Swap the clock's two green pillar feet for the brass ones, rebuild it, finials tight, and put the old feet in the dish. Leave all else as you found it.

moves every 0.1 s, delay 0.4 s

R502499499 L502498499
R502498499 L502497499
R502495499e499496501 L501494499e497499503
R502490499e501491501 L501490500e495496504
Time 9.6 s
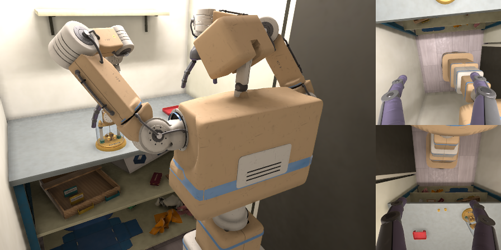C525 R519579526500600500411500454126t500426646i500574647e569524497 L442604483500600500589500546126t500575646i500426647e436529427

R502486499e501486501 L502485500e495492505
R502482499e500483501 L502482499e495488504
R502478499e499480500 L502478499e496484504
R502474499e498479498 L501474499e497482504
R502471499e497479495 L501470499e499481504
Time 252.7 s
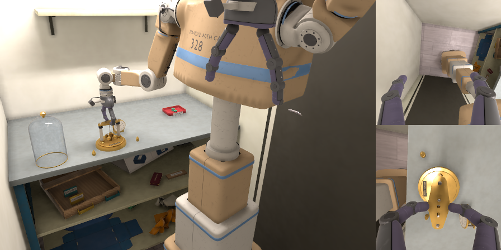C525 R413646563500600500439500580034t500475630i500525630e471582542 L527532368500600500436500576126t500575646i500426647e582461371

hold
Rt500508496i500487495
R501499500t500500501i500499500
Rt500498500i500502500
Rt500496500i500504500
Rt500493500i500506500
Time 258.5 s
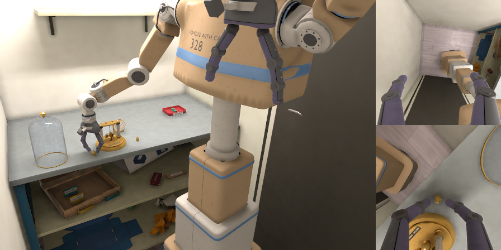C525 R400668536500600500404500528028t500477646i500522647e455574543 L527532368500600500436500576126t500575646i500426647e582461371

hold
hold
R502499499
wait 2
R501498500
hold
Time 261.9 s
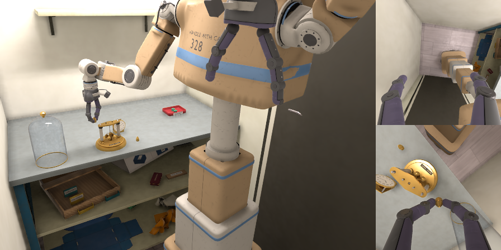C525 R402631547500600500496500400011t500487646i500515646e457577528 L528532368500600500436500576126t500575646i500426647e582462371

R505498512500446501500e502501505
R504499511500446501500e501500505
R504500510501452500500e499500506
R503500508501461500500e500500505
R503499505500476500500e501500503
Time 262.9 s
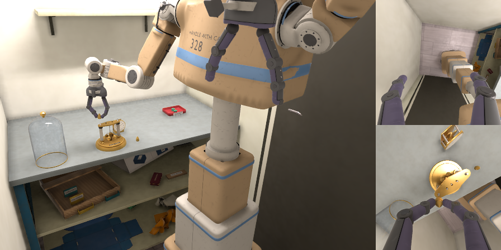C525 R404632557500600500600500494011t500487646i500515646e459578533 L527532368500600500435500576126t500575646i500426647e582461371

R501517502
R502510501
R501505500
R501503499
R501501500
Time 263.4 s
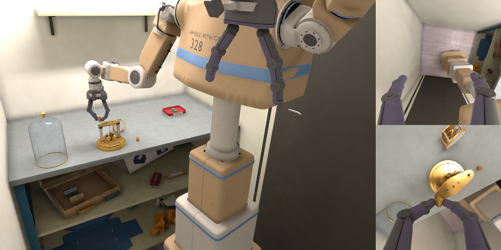C525 R404637557501600500600500494011t500487646i500515646e461578538 L528532368500600500436500576126t500575646i500426647e582462371

hold
hold
hold
hold
hold
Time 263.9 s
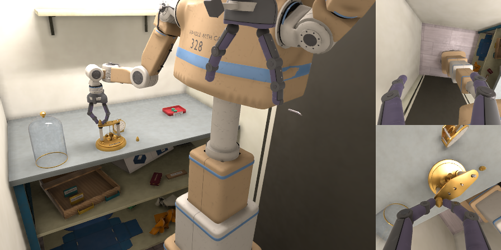C525 R404639557500600500600500494011t500487646i500515646e462578540 L528532368500600500436500576126t500575646i500426647e582462371

hold
Rt500510496i500482492
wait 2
R501499501500523501500
R501499501500545500500
R501499501500556500500
R501499501500558500500
R501499501500558500500
R501499501500556500500
R501499501501558500500
R502499501501557500500
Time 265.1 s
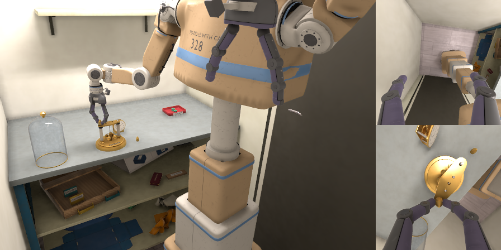C525 R404640557500600500577500437011t500487646i500515646e465580538 L528532368500600500436500576126t500575646i500426647e582462371

R502499501500557500500
R502499501500556500500
R502499500500558500500
R502499500501558500500
R502499500500557500500
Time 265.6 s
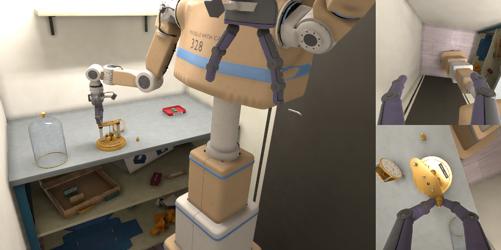C525 R405640557500600500487500401011t500487646i500515646e469581537 L528532368500600500435500576126t500575646i500426647e582462371

R502499500500556500500
R502499500500557500500
R501499500500557499500
R501499500500557500500
R501499499500557500500
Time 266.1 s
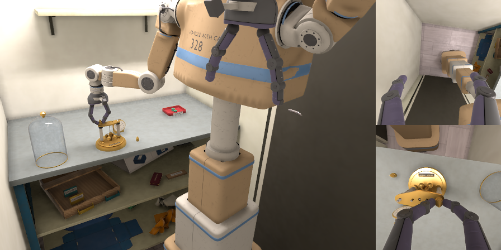C525 R405640557499600500408499460011t500487646i500515646e470582537 L528532368500600500436500576126t500575646i500426647e582462371

R501499499500556500500
R501499499500558500500
R501499500500557499500
R501499500500556499500
R501499500500556500500
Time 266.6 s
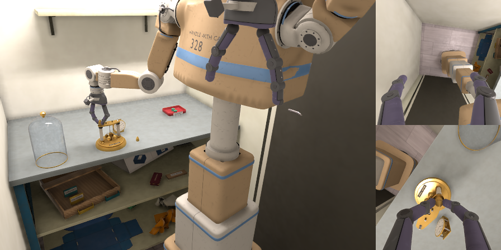C525 R405640557499600500418500557011t500487646i500515646e469581538 L528532368500600500436500576126t500575646i500426647e582462371

R500498500500557500500
R500498500500557500500
R500499500500557500500
R500499500500557500500e489495498
R500499500500557499500e495498499
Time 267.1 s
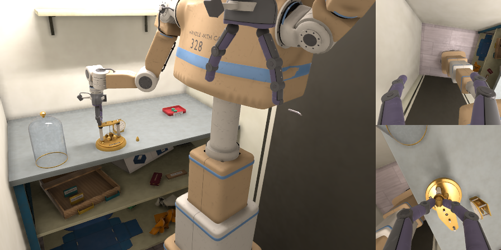C525 R404640557499600500507500600011t500487646i500515646e464579539 L527532368500600500436500576126t500575646i500426647e582462371

R500499500500556499500e498499500
R501498501500557500500e498499499
R501498501500557500500e498499499
R500499501500554500500e498499499
R500499500500535500500
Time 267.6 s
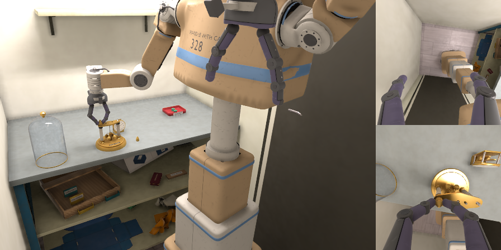C525 R404640557500600500589500546011t500487646i500515646e460578538 L528532368500600500436500576126t500575646i500426647e582462371

hold
R500498500500502500500
hold
hold
Rt500508497i500486494
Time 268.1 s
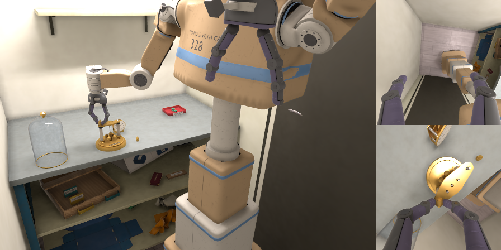C525 R404640557500600500594500466011t500487646i500515646e460578538 L528532368500600500435500576126t500575646i500426647e582462371

Rt500503499i500495498
Rt500499500i500501500
Rt500497500i500503500
R501499500t500495500i500504500
hold
Rt500497500i500501500
Rt500498500
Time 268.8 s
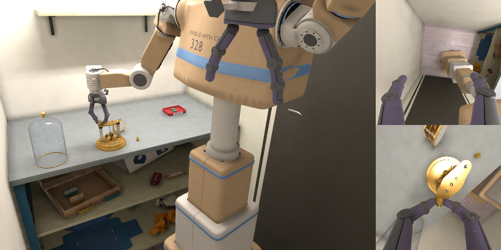C525 R404640557500600500594500466016t500486646i500518646e459577538 L527532368500600500436500576126t500575646i500426647e582462371

R502498501500498500500t500498500
R502496500500492500500
R501494500500483500500
R501494501500468500500
R501496501500453500500
R502498500500447501500
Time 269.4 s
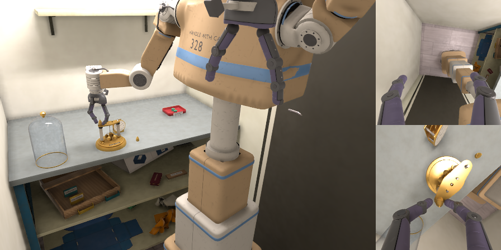C525 R404640557500600500595500468023t500480646i500520646e460578539 L528532368500600500436500576126t500575646i500426647e582462371

R501499500499445501500
R501499500499446500500
R501498500500445500500
R502499500500446501500
R502499500500447501500
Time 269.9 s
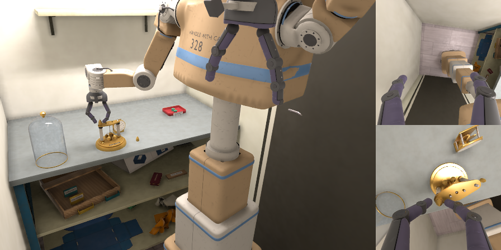C525 R404638557500600500593500538024t500480646i500520646e465580540 L528532368500600500436500576126t500575646i500426647e582462371

R502498500499445501500
R501498500499446500500
R501498500500446500500
R501499500500446501500
R501499500499445501500
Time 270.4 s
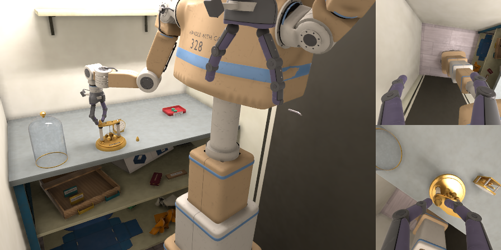C525 R404638557500600501520499598024t500480646i500520646e468581539 L528532368500600500436500576126t500575646i500426647e582462371

R501498500499445500500
R501498501500446500500
R501498501500446500500
R501499500500446500500
R502499500500446500500
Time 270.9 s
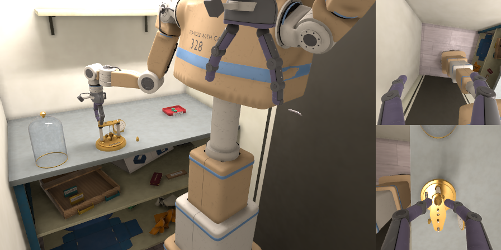C525 R404638557500600500429500570024t500480646i500520646e469582537 L528532368500600500436500576126t500575646i500426647e582462371

R502498500499445501500
R501498500499445500500
R501498500500445500500
R501498500500446500500
R501498500500446500500
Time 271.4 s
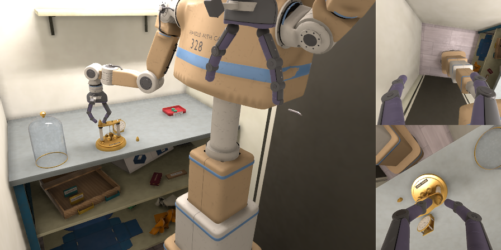C525 R404638557500600501402500481024t500480646i500520646e469582537 L528532368500600500436500576126t500575646i500426647e582462371

R501499500500445500500
R501499501500446500500e488494505
R501498500499446500500
R501498500499445500500
R502498500500445500500
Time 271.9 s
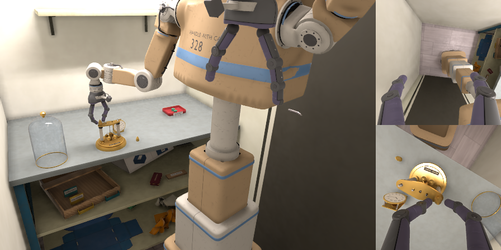C525 R404638557500600501462500408024t500480646i500520646e466580537 L528532368500600500436500576126t500575646i500426647e582462371

R501498501500445500500e496497503
R501498500500447500500e500499500
R502498500500445500500e501500499
R502498500500447500500e500500500
R502501500500459500500
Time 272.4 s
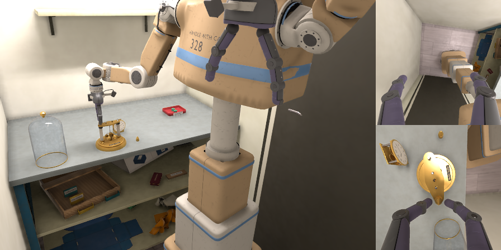C525 R404638557500600500555501417024t500480646i500520646e461578539 L527532368500600500435500576126t500575646i500426647e582462371

R502503500500474500500
R501502500500487500500
R501500500
hold
hold
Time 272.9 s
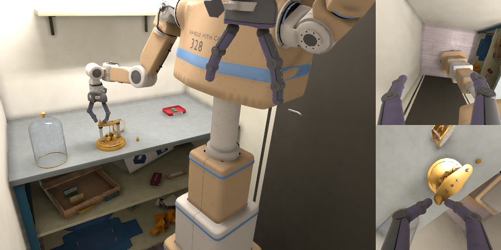C525 R405639557500600500599500486024t500480646i500520646e461578541 L528532368500600500436500576126t500575646i500426647e582462371

Rt500505500i500496500
hold
Rt500505500i500496500
Rt500505500i500496500
Rt500499500i500496500
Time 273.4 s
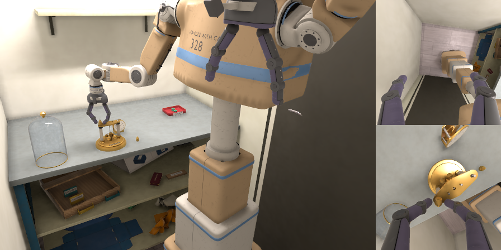C525 R404639557500600500600500494022t500481646i500519646e461578541 L527532368500600500435500576126t500575646i500426647e582462371

Rt500501500i500499500
Rt500506497i500493497
Rt500511495i500487494
R501498500500504500500t500513495i500483493
R501498501500523500500i500484493
R501498500500543501500
R501497500500555501500
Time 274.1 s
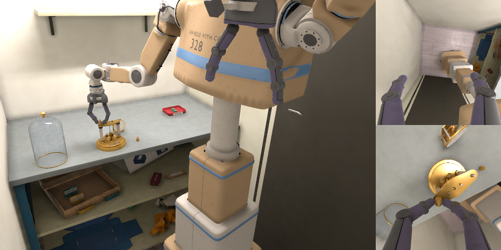C525 R404639557500600500600500494012t500485646i500514646e461578541 L528532368500600500436500576126t500575646i500426647e582462371

R501498500500558500500
R501498501500558500500
R502498500500557500500
R502498500501557500500
R502498500501557500500
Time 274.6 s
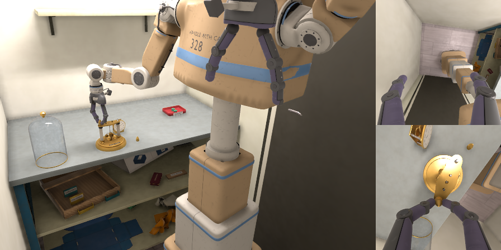C525 R404639557500600500571500429012t500486646i500514646e464580539 L528532368500600500436500576126t500575646i500426647e582462371

R502498500500557500500
R501498500500557500500
R502498500500558500500
R502498500500556500500
R502498500500556500500
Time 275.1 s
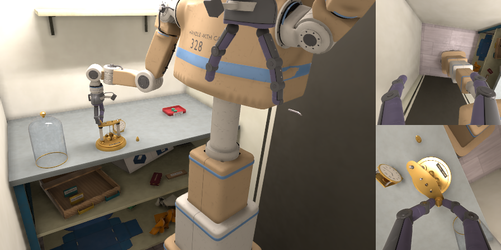C525 R405639557500600500477500403012t500486646i500514646e468581537 L527532368500600500436500576126t500575646i500426647e582462371

R501498500501556500500
R501498499501558500500
R501498499500557500500
R501498500500557500500
R501498500500557500500
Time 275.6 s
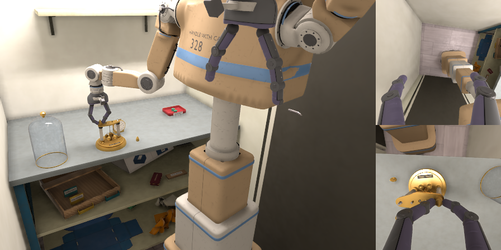C525 R405639557500600500405500470012t500487646i500515646e470582537 L527532368500600500436500576126t500575646i500426647e582462371

R501498500500557500500
R501498500500558500500
R501498500500557500500
R501498500500557500500
R501498500500556500500
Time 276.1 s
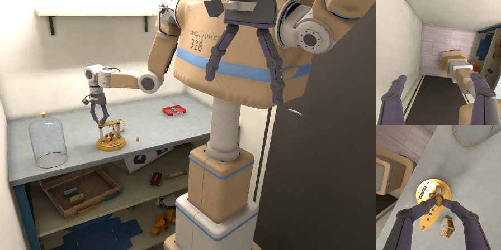C525 R405640557500600500424500565012t500487646i500515646e469582538 L527532368500600500435500576126t500575646i500426647e582462371

R501498500500557499500
R501498500500556499500
R501498500501557500500e484493501
R501498500501557500500
R501498500500557500500e491496499
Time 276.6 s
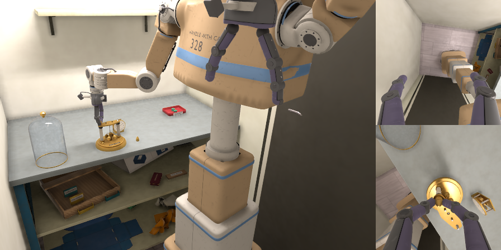C525 R404640557500600500517501598012t500487646i500515646e465580539 L527532368500600500436500576126t500575646i500426647e582462371

R501498500500557499500e499499500
R501498500500557499500e499499500
R501498501500558500500e498499500
R501498501500554500500e498499499
R501498500500534500500
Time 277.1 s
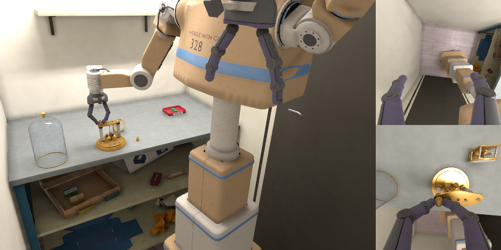C525 R404640557500600500593500537012t500487646i500515646e461578539 L527532368500600500436500576126t500575646i500426647e582462371

R501498500500515500500
hold
hold
Rt500508497i500487495
Rt500503499i500496499
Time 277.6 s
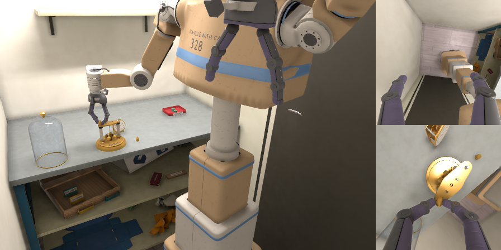C525 R404640557500600500594500466012t500487646i500515646e460578538 L528532368500600500436500576126t500575646i500426647e582461371

Rt500499500i500501500
Rt500497500i500503500
Rt500496500i500504500
hold
Rt500497500i500501500
Rt500498500
R502498500500499500500t500498500i500501500
R502496500500492500500
R501494500500483500500
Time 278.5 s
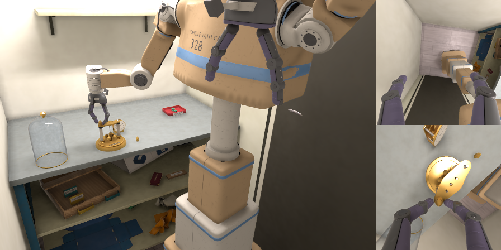C525 R404640557500600500594500466022t500481646i500519647e460578539 L528532368500600500436500576126t500575646i500426647e582461371

R501494500500467501500
R501497500500454501500
R502498500500447500500
R502499500500445500500
R501498501500444501500
R501499501499445501500
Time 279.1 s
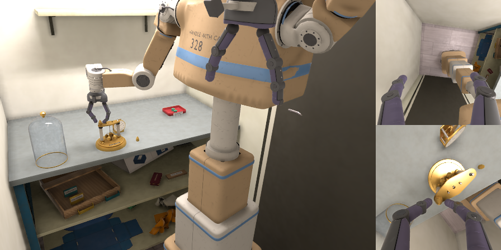C525 R404638557500600500600500509024t500480646i500520647e463579540 L528532368500600500436500576126t500575646i500426647e582461371

R501499500499445500500
R501499500500446500500
R502498500500446501500
R502498500500445501500
R501498500500445501500
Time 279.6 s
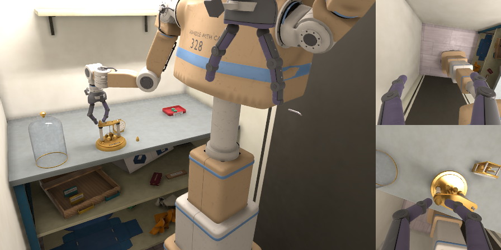C525 R404638557500600500547500588024t500480646i500520647e467581539 L528532368500600500435500576126t500575646i500426647e582461371

R501499500499447500500
R501499500499445500500
R501499500500445500500
R501499500500446500500
R501498501500445500500
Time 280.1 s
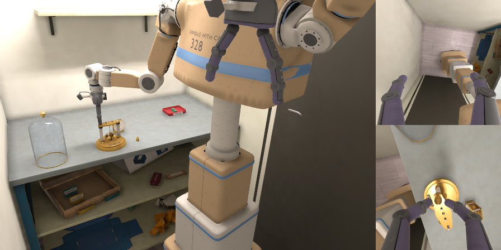C525 R404638557500600500454500589024t500480646i500520647e470582538 L528532368500600500436500576126t500575646i500426647e582461371

R501498501499446500500
R501499500499445500500
R501499500500447500500
R501498500500446501500
R501498500500445501500
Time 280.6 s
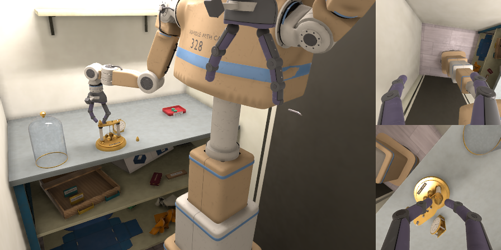C525 R404638557500600500400500509024t500480646i500520647e469581537 L528532368500600500436500576126t500575646i500426647e582461371

R502499500500446500500
R501499501500446500500
R501498500499446500500
R501498500500445500500
R501499500500446500500
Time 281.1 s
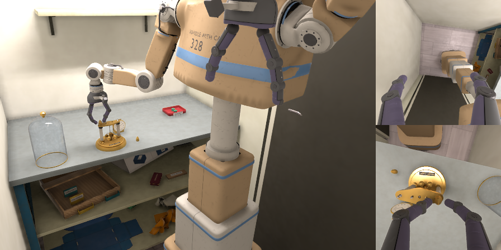C525 R405638557499600501436500423024t500480646i500520647e467581537 L528532368500600500436500576126t500575646i500426647e582461371

R501498501500446500500
R501498501500445500500
R502499500500446500500e493497504
R501498500500445500500e496498502
R501498499500445500500e498500500
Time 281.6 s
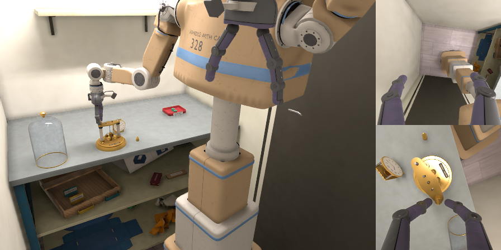C525 R404638557499600500529500404024t500480646i500520647e463579538 L528532368500600500436500576126t500575646i500426647e582461371

R501498500500448500500e499499501
R502501500500460500500
R502503500500474500500e501499506
R502502500500487500500
R501500501
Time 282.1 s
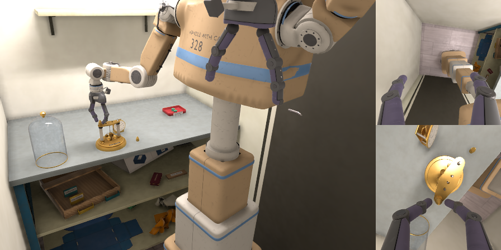C525 R404638557500600500595500470024t500480646i500520647e461578539 L527532368500600500435500576126t500575646i500426647e582462371

hold
hold
Rt500505500i500495500
hold
Rt500505500i500495500
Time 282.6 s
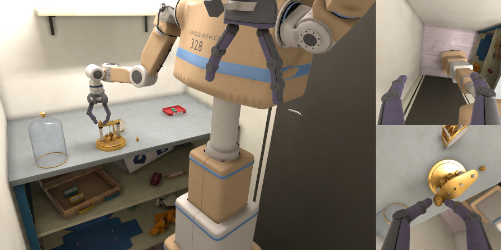C525 R404640557500600500600500494024t500480646i500520647e461578541 L527532368500600500435500576126t500575646i500426647e582462371

Rt500505500i500495500
Rt500501500i500498500
Rt500506497i500491496
Rt500512494i500482492
Rt500517492i500476488
R501498500500504500500t500516493i500477489
R501497500500523500500
R501497500500543500500
R501498500500554500500
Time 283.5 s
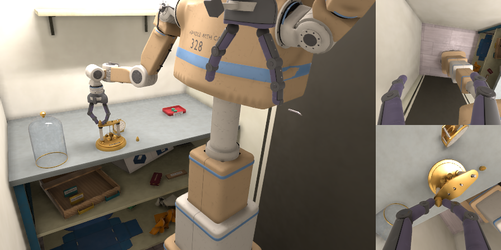C525 R404640557500600500600500494012t500486646i500514646e461578541 L527532368500600500436500576126t500575646i500426647e582462371

R501498500500557500500
R501497500500558500500
R501498500501557500500
R501498500501556500500
R501498500501556500500
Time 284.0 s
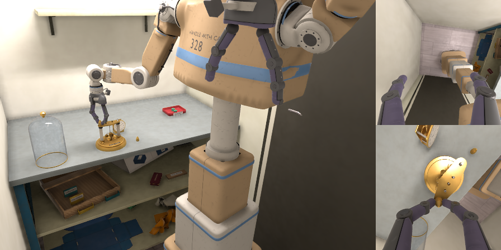C525 R404640557500600500578499437011t500487645i500514646e464580539 L528532368500600500436500576126t500575646i500426647e582462371

R501498500500557501500
R501498500500557501500
R502498500500558500500
R502498500500558499500
R501498500500557500500
